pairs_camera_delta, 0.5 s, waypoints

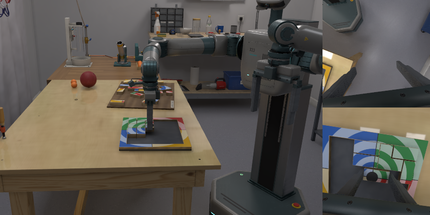R -53 74 1530, -2 94 34, -5 -34 94, 78. L 355 21 1071, -2 94 33, 58 28 -76, 128. Base. Camera 620, 2 -94 -33

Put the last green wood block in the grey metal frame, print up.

R: position x=+0 y=+13 z=+4 rotation rx=-0.1 ry=+0.0 rz=+0.0 grip=-12 | L: position x=+0 y=+0 z=+0
